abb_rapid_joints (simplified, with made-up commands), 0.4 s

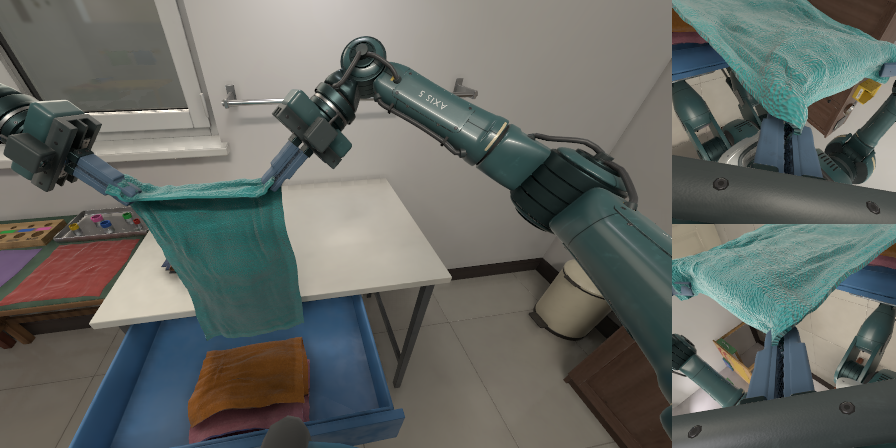R joints 90 21 -67 73 -56 84 47, 487 26 1148, -26 71 -66, 4 -67 -74, 3. L joints 102 51 -89 70 143 -98 22, 486 231 1144, -24 -71 -67, -2 -68 73, 3. Torso joints 394. Base. Camera 115 -13 1337, 79 -12 -60, -15 -99 0
T_ROB_R: MoveAbsJ [89.9,21.1,-67.2,72.7,-56.4,83.7,47.3], v10, fine, tool0;
T_ROB_R: g_MoveTo 3.1;
T_ROB_L: MoveAbsJ [102.3,51.1,-88.9,70.4,142.7,-97.9,21.7], v10, fine, tool0;
T_ROB_L: g_MoveTo 3.3;
Set_torso [394.5];
Set_base [0.0,0.0,0.0];

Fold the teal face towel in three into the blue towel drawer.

T_ROB_R: MoveAbsJ [90.0,21.2,-67.2,72.7,-56.4,83.8,47.3], v10, fine, tool0;
T_ROB_R: g_MoveTo 1.8;
T_ROB_L: MoveAbsJ [102.4,51.1,-88.8,70.4,142.7,-98.0,21.8], v10, fine, tool0;
T_ROB_L: g_MoveTo 2.0;
